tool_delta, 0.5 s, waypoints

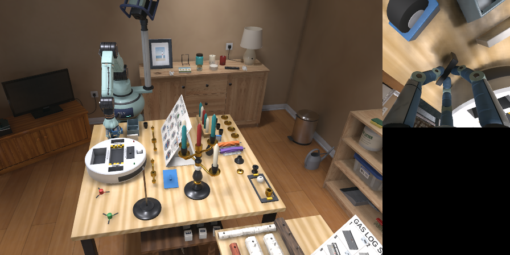R -493 1034 1508, 0 100 1, 57 1 -82, 16, tips 0 -13 148, 14 10 147, -14 10 147. Base. Camera 1080, 1 53 85, 100 -2 0

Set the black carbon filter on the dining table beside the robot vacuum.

R500500502500500500513t500492499i507504499m493504499 B500500500
